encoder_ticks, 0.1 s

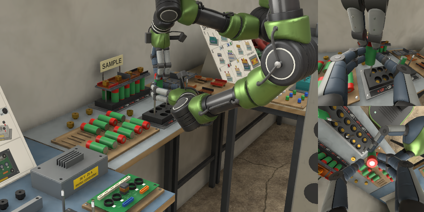R joints -44 1 107 -42 -105 -101, 405 -8 1031, 0 0 -100, -68 74 0, 30, tips 0 -24 145, 12 23 147, -12 23 146. L joints -18 -23 82 112 -58 -37, 395 0 989, 87 -50 0, -50 -87 0, 20, tips 0 18 145, 12 -19 146, -12 -19 146. Torso joints 816. Base. Camera -150 1258 1463, 37 -85 -37, -91 -41 2
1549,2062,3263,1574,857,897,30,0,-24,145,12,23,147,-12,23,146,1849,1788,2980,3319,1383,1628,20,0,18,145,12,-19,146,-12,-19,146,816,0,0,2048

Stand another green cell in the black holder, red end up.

1550,2062,3263,1574,858,897,20,0,-19,145,12,17,147,-12,18,146,1849,1788,2980,3319,1383,1628,6,0,7,140,12,-10,143,-12,-10,143,816,0,0,2048
